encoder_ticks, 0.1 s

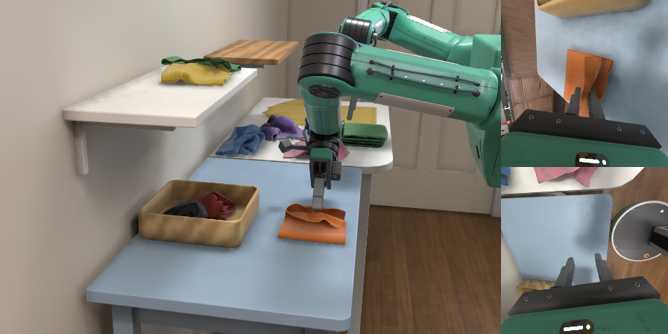R joints 110 43 -95 127 -81 85 -17, 458 -136 985, 14 4 -99, -98 -17 -15, 40. L joints 103 14 -123 109 94 -104 90, 480 166 837, 0 72 -70, 0 -70 -72, 16. Torso joints 536. Base. Camera 376 1408 1328, 19 -93 -31, -98 -21 1
3295,2540,968,3491,1122,3014,1859,40,3225,2211,653,3284,3112,861,3070,16,536,0,0,2048

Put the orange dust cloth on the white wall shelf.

3295,2540,968,3491,1122,3014,1859,40,3231,2199,666,3277,3130,850,3069,19,536,0,0,2048
